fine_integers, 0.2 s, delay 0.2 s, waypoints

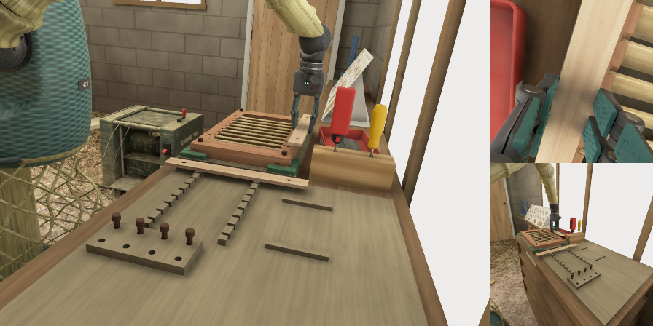R 825 33 90, 0 0 -100, -98 21 0, 35. Base. Camera 693 -976 344, -3 93 -36, 100 6 7
82466,3276,9009,19724,-24446,-31,3542,0,0,0

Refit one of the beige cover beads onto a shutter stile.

80790,4583,6809,19698,-24460,-20,2774,-15,3,-12
